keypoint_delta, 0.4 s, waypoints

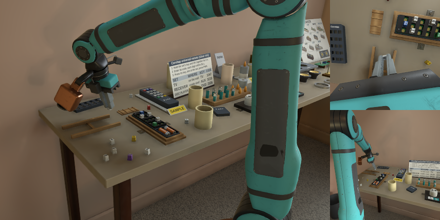R -185 395 961, 16 95 26, 87 -2 -49, 10. Camera 470, 1 39 92, 100 -3 0

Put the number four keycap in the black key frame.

R599510486539495499520495489
